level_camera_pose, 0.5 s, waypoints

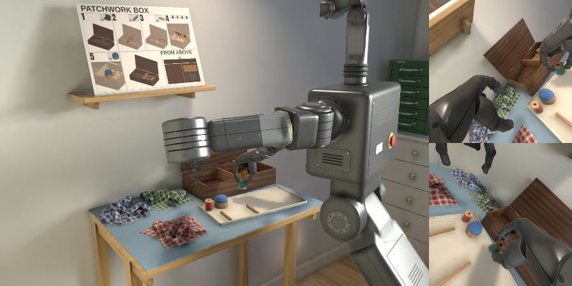R 99 508 1354, -15 99 8, -86 -17 49, 21, tips 15 26 124, 23 63 125, 6 62 125, -10 42 56, -22 41 51. L -75 432 1242, -6 94 33, 18 34 -92, 73, tips 15 -2 125, 24 -90 126, 6 -91 125, -10 -40 66, -21 -39 60. Base. Camera 604, 0 26 97, 100 2 0
R525627589485599508414483549021t500500500i500500500m500500500r500500500l500500500 L481608561494594533518534408073t500500500i500500500m500500500r500500500l500500500 B500500500

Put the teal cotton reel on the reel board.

R522621603486599510422483561006t500510498i500495499m500496499r499502499l500500499
